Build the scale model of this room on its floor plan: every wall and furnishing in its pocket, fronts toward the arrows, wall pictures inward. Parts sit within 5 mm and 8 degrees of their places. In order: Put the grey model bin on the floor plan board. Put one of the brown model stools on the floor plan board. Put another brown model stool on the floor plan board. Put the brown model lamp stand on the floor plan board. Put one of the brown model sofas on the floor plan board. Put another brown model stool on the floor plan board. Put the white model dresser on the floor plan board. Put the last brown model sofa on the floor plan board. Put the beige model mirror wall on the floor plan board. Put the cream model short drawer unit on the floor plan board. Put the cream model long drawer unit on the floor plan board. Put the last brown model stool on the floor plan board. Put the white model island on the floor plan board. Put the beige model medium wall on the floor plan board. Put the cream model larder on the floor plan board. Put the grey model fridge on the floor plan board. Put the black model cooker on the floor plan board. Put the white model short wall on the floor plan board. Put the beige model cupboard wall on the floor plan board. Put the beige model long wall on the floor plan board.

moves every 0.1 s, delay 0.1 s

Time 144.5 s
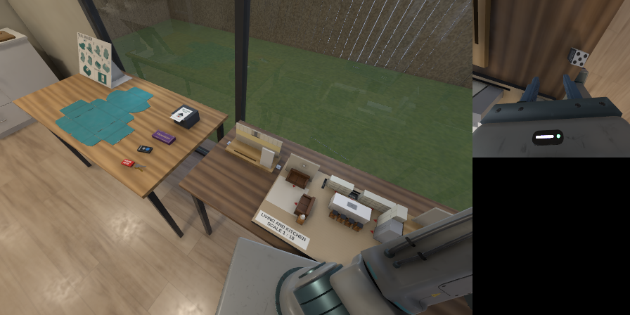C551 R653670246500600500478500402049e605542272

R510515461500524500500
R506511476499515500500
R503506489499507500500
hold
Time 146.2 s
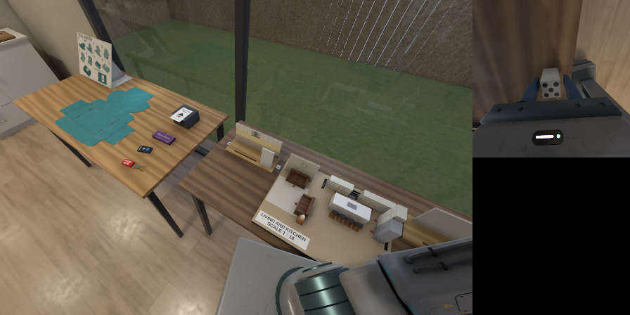C551 R656688234500600499455499411049e620556266

hold
hold
R500499500500500500475
hold
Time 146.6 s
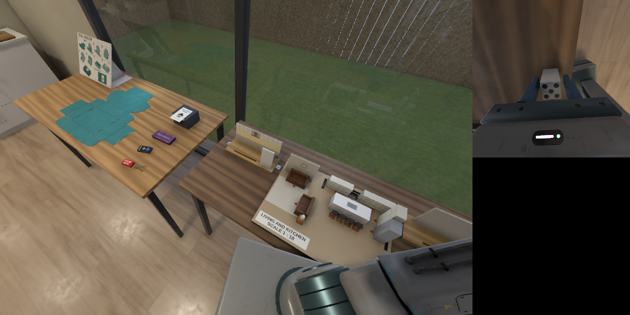C551 R656689234500600499455499411046e620556266

R500500500
hold
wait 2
R498494506500496500500
R497487513500490500500
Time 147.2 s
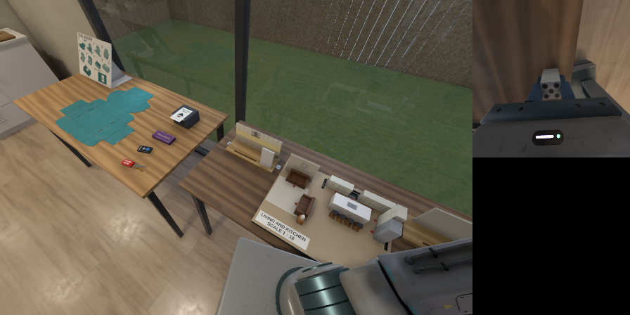C551 R656688234500600499455499411031e619555266

R494481526500481500500
R491478536500473500500
R490474544500467500500
R489471547500465501500
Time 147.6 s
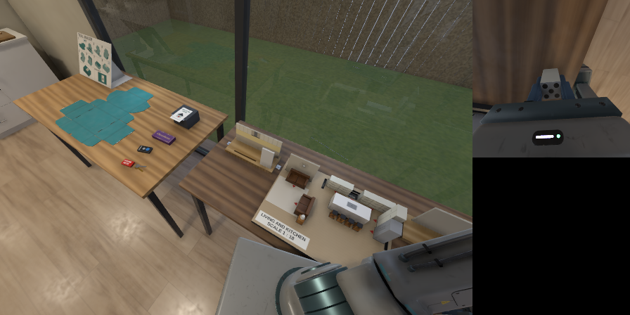C551 R653680246500600499485499401031e610546272

R488470548500464501500
R488469548500463500500
R488469548501463500500
R489469548501464500500
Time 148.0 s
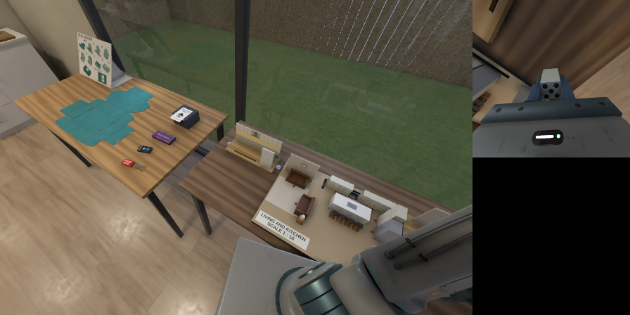C551 R649667266501600499538499407031e596536277

R489470547500464501500
R488472548500464501500
R488474548500464500500
R488477547500464500500
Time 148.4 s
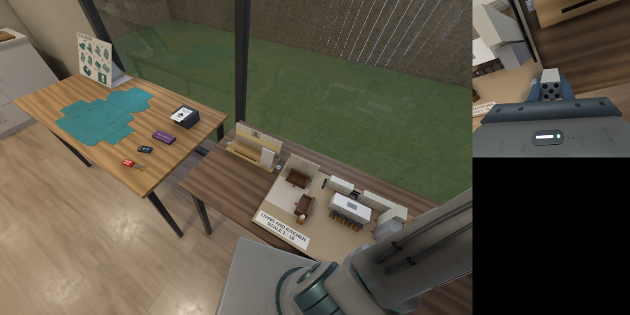C551 R644655287500600500580500440031e584530279

R488481547500464500500
R489486548500464500500
R489493548500463500500
R489499547501463500500
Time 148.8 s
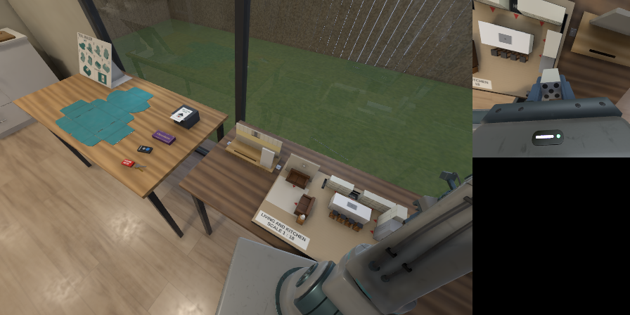C551 R639648307500600499599500489031e580529282

R488507547501464501500
R489515547500464500500
R489524548500464500500
R489530547501464500500
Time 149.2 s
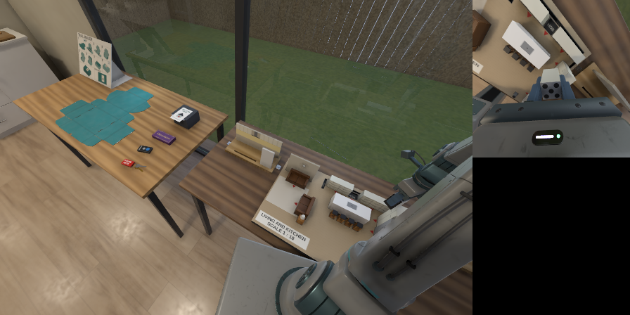C551 R634652327500600499591500542031e584534290

R490532544501466500500
R491531540501470500500
R493526530500478500500
R495520519500486499500
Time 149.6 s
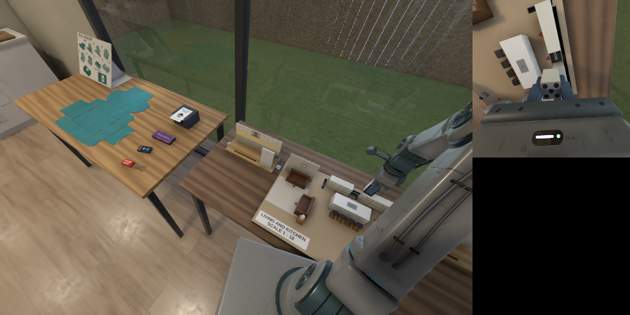C551 R630665345500600499562501579031e591544300

R498511508501493499500
hold
hold
R500499500
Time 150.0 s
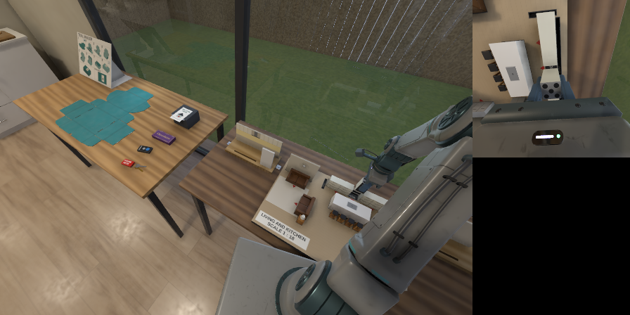C551 R630669348501600500554500584031e592546302

R500501500
R500505500e499503504
R500511500e502507506
R500521500e506512509
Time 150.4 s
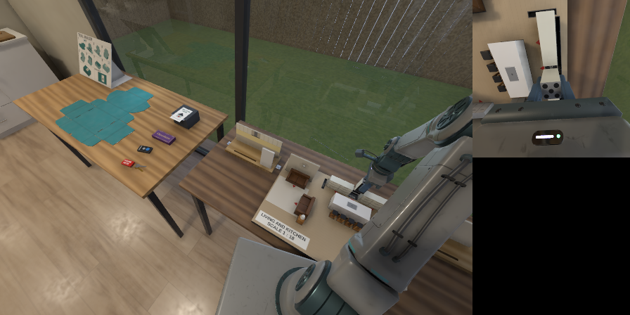C551 R630671348501600500555500584031e592547303

R500528500e510516511
R500527500e509516511
R500521500e507513509
R500515500e505510506
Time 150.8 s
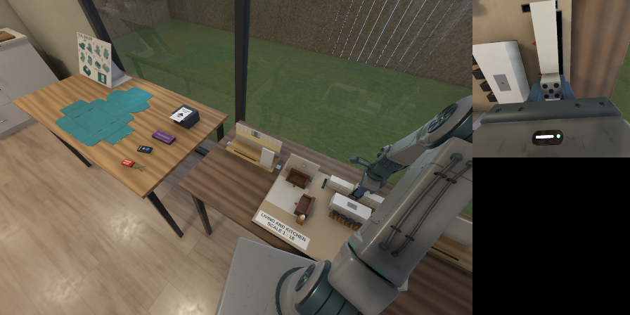C551 R630682348500600499555500584031e596553307

R500511500e504507504
R500508499e503505503
R500506500e502504503
R500503500e501503501
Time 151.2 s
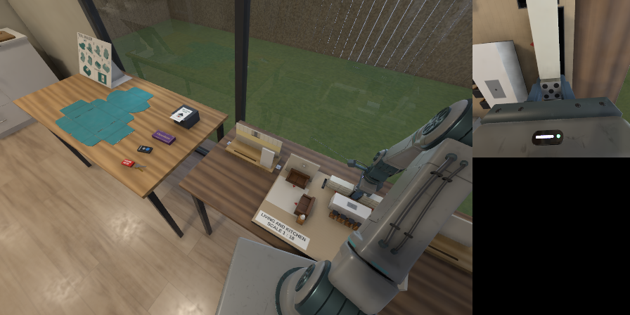C551 R630686348501600500555500584031e597556308

Re500501501
hold
hold
R500500500500500501511
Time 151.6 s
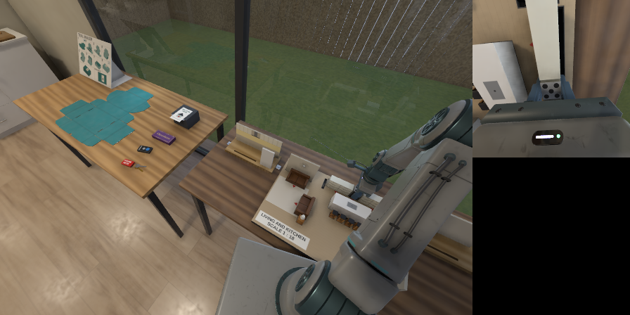C551 R630686348501600500555500584031e597556309

hold
R500500500500500500500
hold
hold
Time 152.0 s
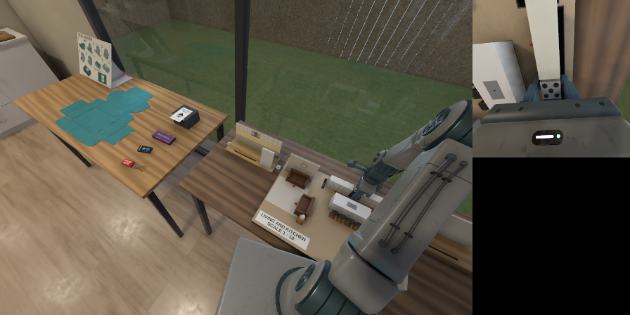C551 R630686348500600500555500584042e597556309

hold
R500491500
R500481500
R498472500
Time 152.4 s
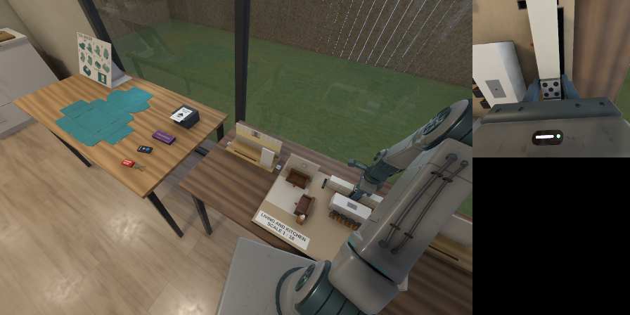C551 R630683348500600500555500584042e596554307

R495468502
R484466508
R471467513
R457468519
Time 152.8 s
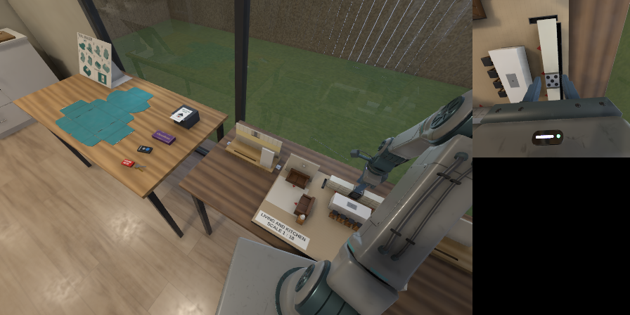C551 R623669351500600500555500584042e588545303

R448470523500500500495
R444473525
R444476525500500500494
R444481525
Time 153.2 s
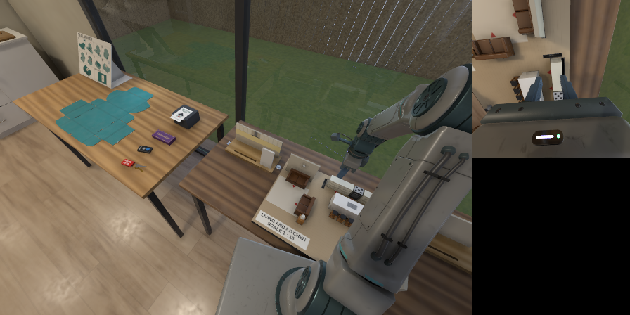C551 R601657361501600500555499584033e574537303

R443485525499500501495
R443490526
R443494526500500500496
R443498525e472504514
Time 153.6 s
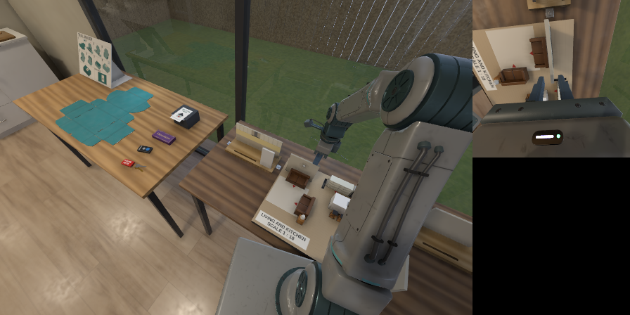C551 R577652372501600500555500584024e563536307

R443501525e473507516
R444504526e475510518
R445505525
R447506524
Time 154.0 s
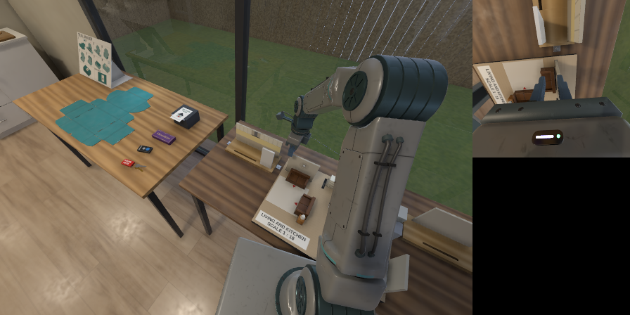C551 R553653383501600500555500584024e551540314

R452506521
R465506515
R478504510
R490502505
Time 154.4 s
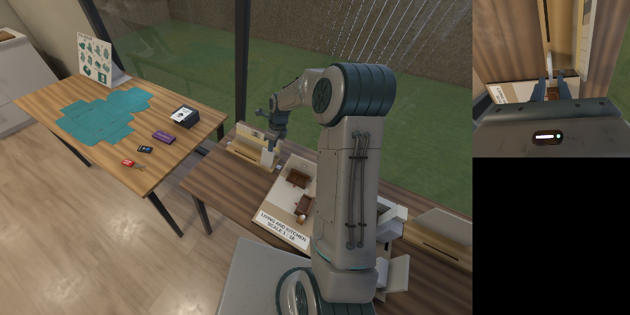C551 R537656390501600500555500584024e544545320

hold
hold
hold
R500500500
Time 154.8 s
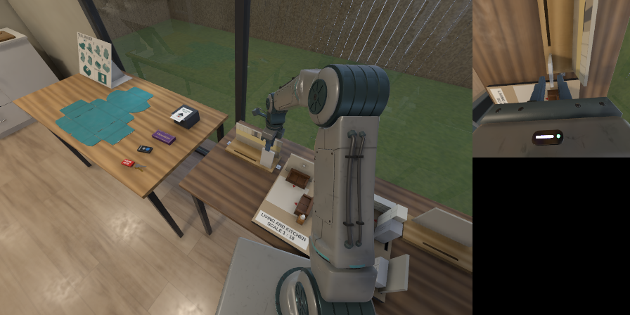C551 R537656391501600500555500584024e544545320

R500501500
R500508500
R501516499
R501522499
R500524500
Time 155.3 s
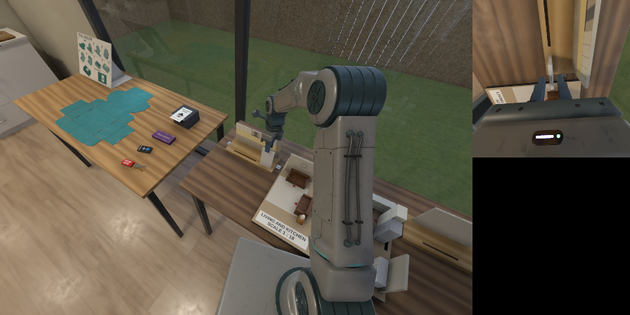C551 R537660390501600500555500584024e544548323

R500522500
R500517500
R500510500
R500505500
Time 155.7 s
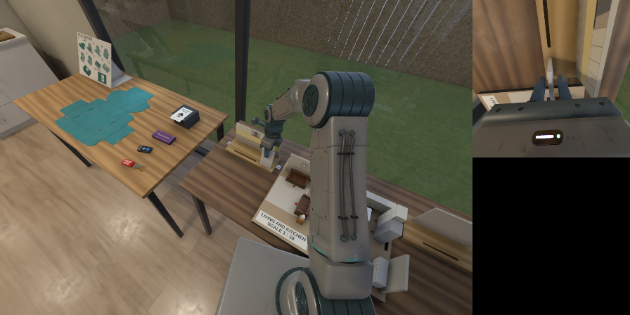C551 R537669390501600500555500584024e544551326

hold
hold
R500500500500500500476
hold
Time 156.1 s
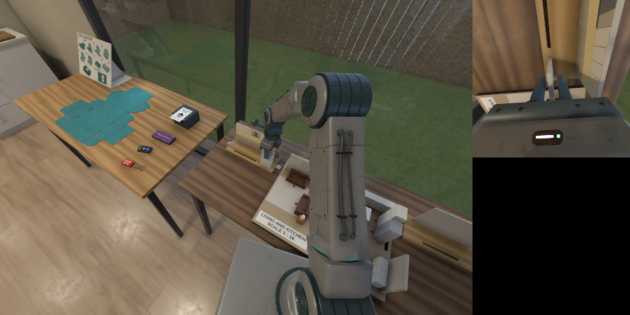C551 R537670391501600500555500584024e544551326

hold
hold
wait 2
R500492500
R501483500
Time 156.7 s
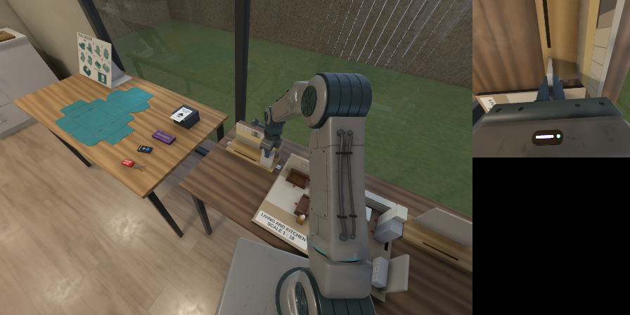C551 R537670391501600500555500584007e544551326

R502470499500501500500
R505461498500503500500
R514453495500509500500
R525450490500517500500
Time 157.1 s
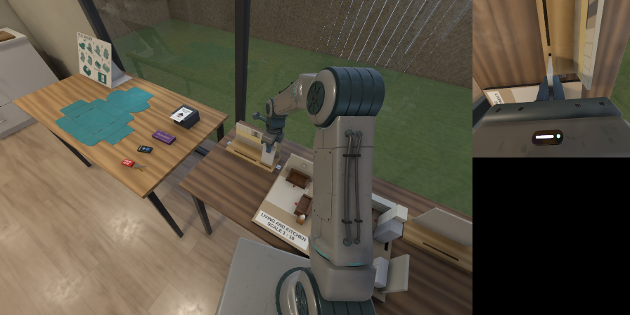C551 R538656390501600500557499582007e545543318

R537450485500525500500
R545452481500531500500
R549458480499533500500
R550464481499534500500
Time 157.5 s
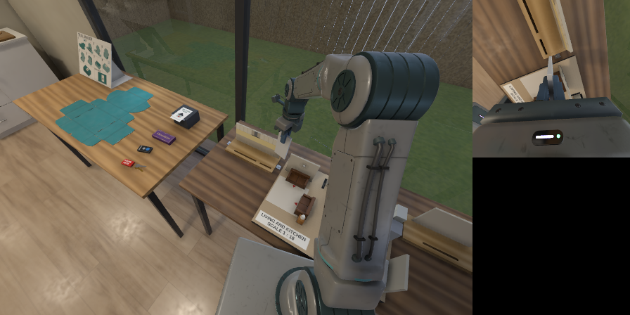C551 R552638384501600501581499559007e548535308

R550474481499534500500
R550483480500534500500
R549496480500533500500
R549508480500533500500
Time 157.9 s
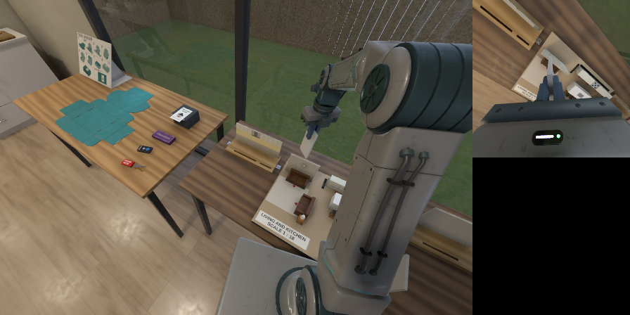C551 R575626375500600500600500507007e553529298

R549524481500533500500
R548536481500532500500
R541546484500528500500e512514520
R532548488500522499500
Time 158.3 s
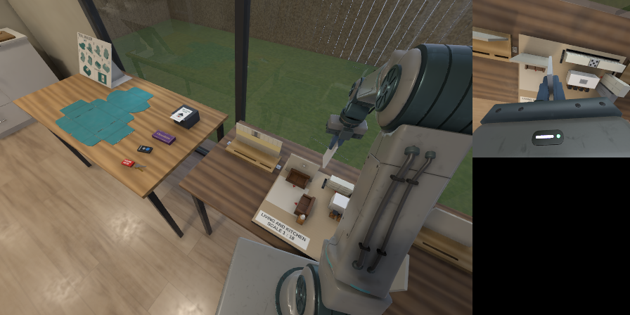C551 R595637367500600500592500461007e559533303

R519539493500513499500
R509524497500506500500
R502511498
hold
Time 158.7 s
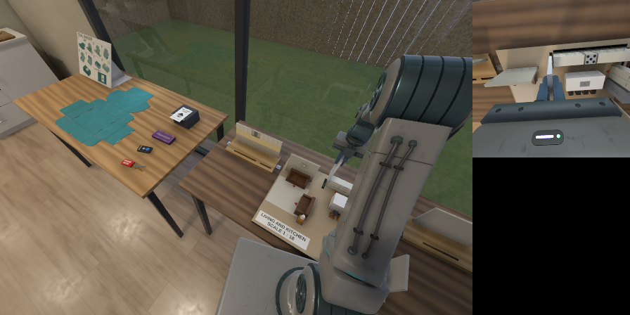C551 R602651364500600500584500445007e562537309

hold
hold
R500505500
R500512500
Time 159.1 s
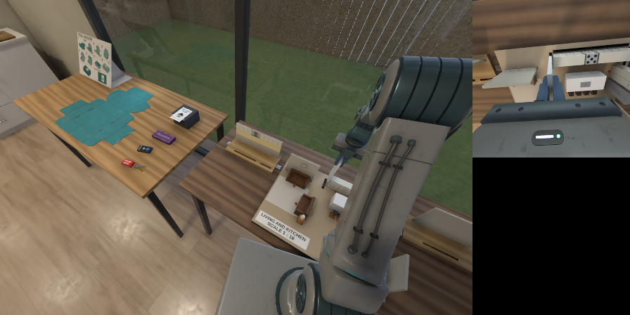C551 R602652364500600500584500446007e562538309

R500522500
R500527500
R499527500
R500521500
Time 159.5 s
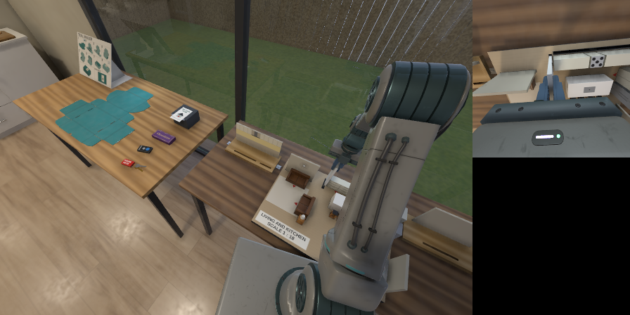C551 R602662364500600499584500446007e564542314

R500515500
R500511499
R500508500
R500506500
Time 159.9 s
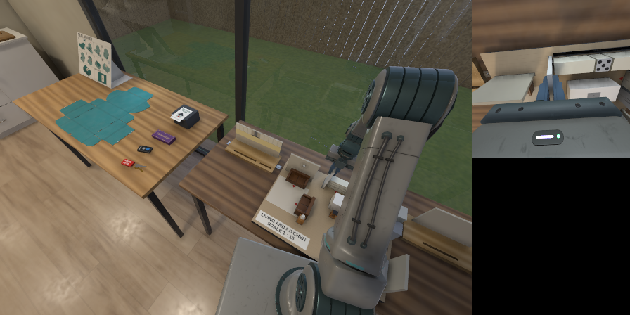C551 R602667364500600500584500446007e566544316

hold
hold
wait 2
R500501500500500500510
R500501500500500500506
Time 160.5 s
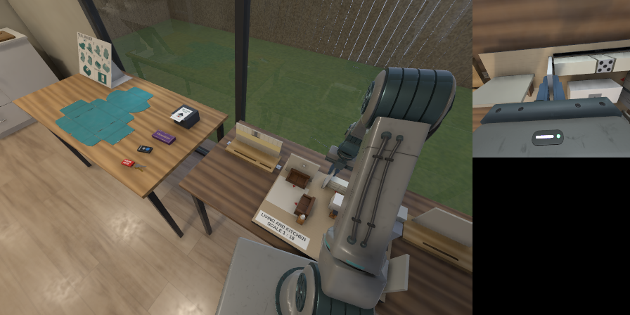C551 R602668364500600500584500446007e566545316

hold
hold
hold
hold
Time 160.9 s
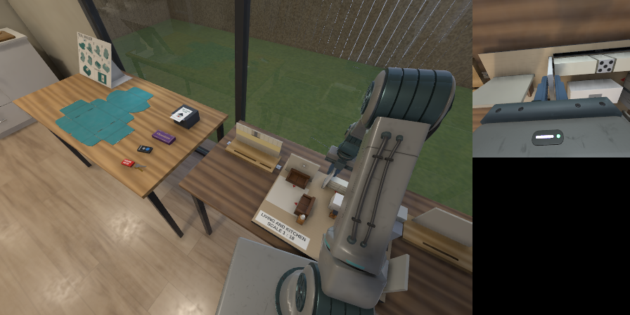C551 R602669364500600500584500446013e566545317

hold
R500490500
R500478500
R500464500
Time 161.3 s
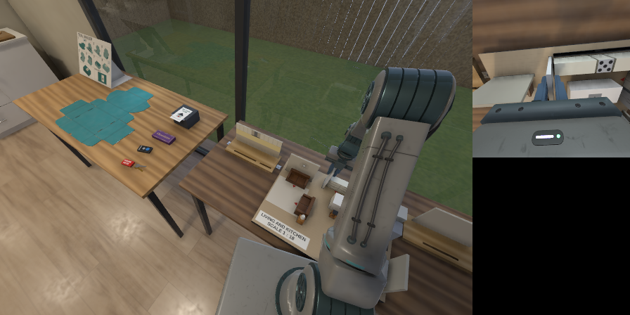C551 R602666364500600500584500446013e565543314

R499456500500499500500
R494456504500496499500
R486464510500491500500
R474475520500482500500
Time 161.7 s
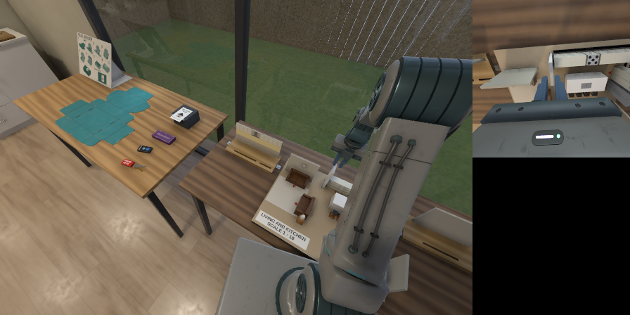C551 R601651364501600500585500448013e561537308

R463484529500475500503
R454492535499470500500
R450498538499467500503
R450504538500466500500
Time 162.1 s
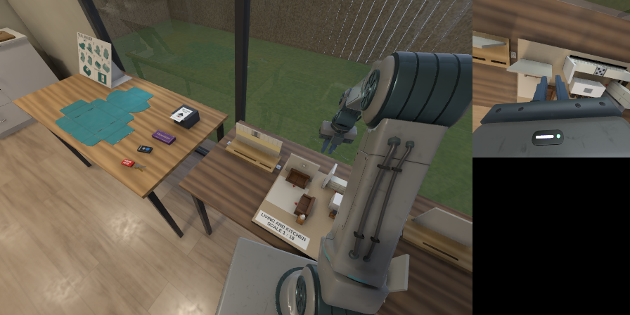C551 R584643377501600499599499484019e556537310

R450507538501466500504
R450511538500466500500
R450513538500466500500
R450515538500467501500
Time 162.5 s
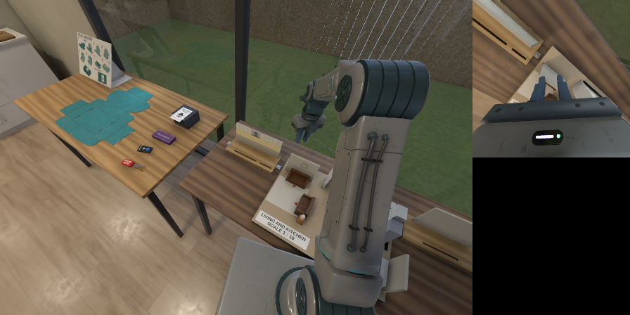C551 R563646394501600499594499534023e551545320

R451515537501467501500
R453516535501468500500
R457514532501471500500
R468512524500479500500
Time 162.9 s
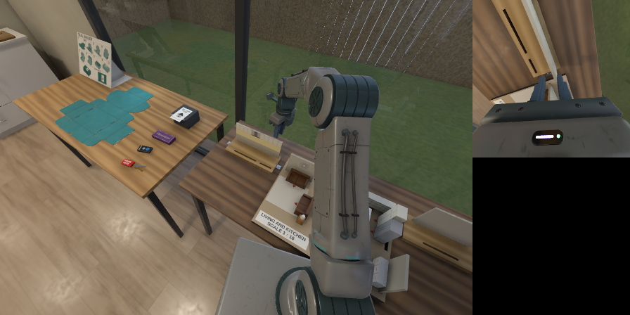C551 R543653409501600500568500574023e546558331

R481509515500487500500
R492505507
hold
hold
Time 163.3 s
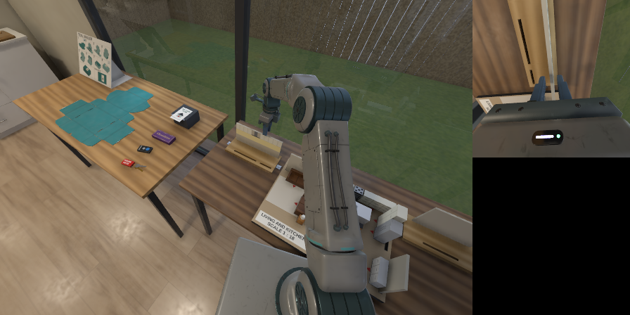C551 R536656415501600500554500584023e544563334

hold
hold
R500508500
R500518500
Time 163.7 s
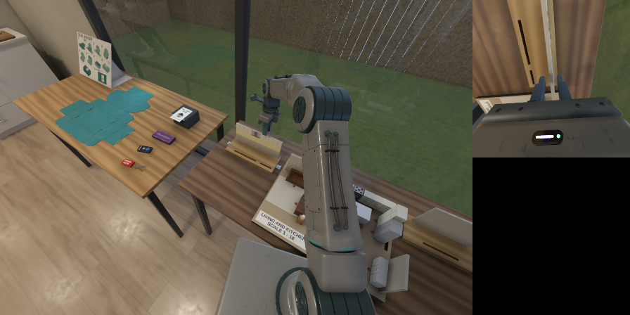C551 R536656415501600500555499584023e544563335

R500526500500499500500
R500528500
R501524500
R501519500
